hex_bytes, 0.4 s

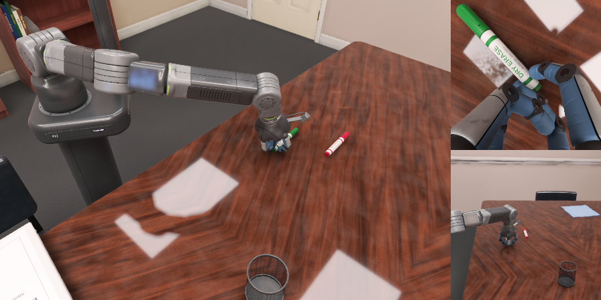R 155 707 768, 22 95 24, -64 32 -70, 0, tips 0 28 95, 16 0 145, 0 -5 115, -10 0 141. Camera 722, 0 69 73, 100 0 0

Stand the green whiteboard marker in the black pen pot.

8557CB5E5757843722FFF800800800800800800800800800800800800
